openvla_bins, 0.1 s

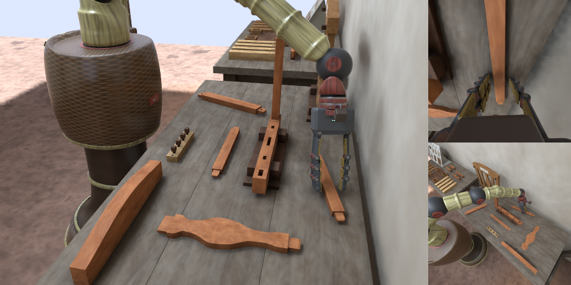R 281 95 921, 0 99 12, 100 0 -4, 48. Base. Camera 553, -2 -88 -47

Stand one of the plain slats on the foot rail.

127 128 128 128 128 128 16 128 128 128
